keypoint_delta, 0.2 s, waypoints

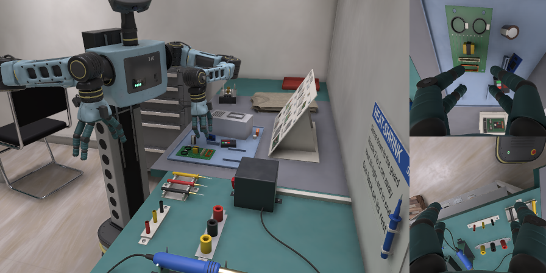R -304 383 790, 0 100 0, 60 0 80, 112, tips 19 -66 131, 19 66 131, -19 66 131, -19 -66 131. L -13 507 1148, 14 99 -2, 26 -1 96, 39, tips 19 27 131, 19 -28 131, -19 -27 131, -19 27 131. Base. Camera 602, -1 42 91, 100 2 0

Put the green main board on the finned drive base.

R500500500 L482522486499500493498499503t500500500i500500500m500500500r500500500 B500500500
